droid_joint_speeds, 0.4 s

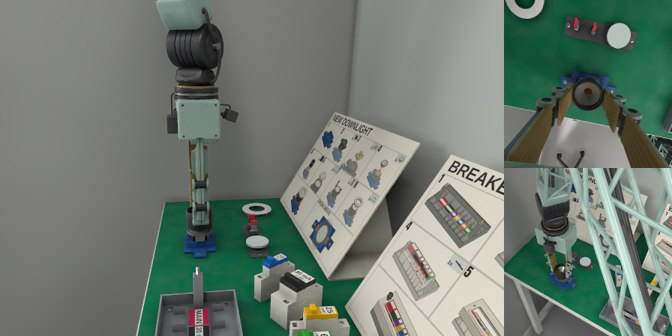R joints 35 43 113 0 24 -130, 615 -406 87, 0 0 -100, -100 -8 0, 57. Torso joints 164. Base. Camera -162 -405 399, 95 -14 -27, -15 -99 1

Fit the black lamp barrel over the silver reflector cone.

[0.00, 0.02, 0.00, 0.00, -0.02, 0.00, 0.69, 0.000, 0.000, 0.000, 0.000]
